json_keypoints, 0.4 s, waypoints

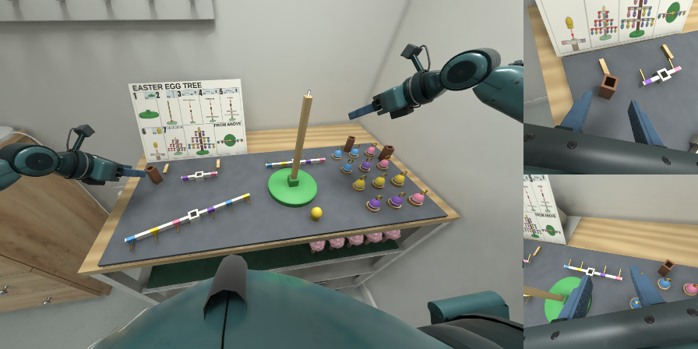R 550 -363 1116, 68 32 -66, 43 -90 0, 56. L 558 325 968, 58 -36 -73, -52 -85 2, 53. Base. Camera 110 -12 1339, 71 -10 -70, -14 -99 0
{"right": {"points": [468.9, -401.2, 1195.8, 534.1, -329.0, 1116.2, 566.3, -397.3, 1116.3]}, "left": {"points": [489.1, 368.5, 1055.7, 539.2, 293.4, 968.6, 577.2, 356.2, 967.3]}, "base": [0.0, 0.0, 0.000]}

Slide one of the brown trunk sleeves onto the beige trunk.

{"right": {"points": [468.8, -401.3, 1195.9, 534.0, -329.0, 1116.2, 566.2, -397.3, 1116.3]}, "left": {"points": [509.4, 374.1, 1041.4, 553.2, 292.7, 956.6, 598.5, 350.5, 956.2]}, "base": [0.0, -0.1, 0.000]}
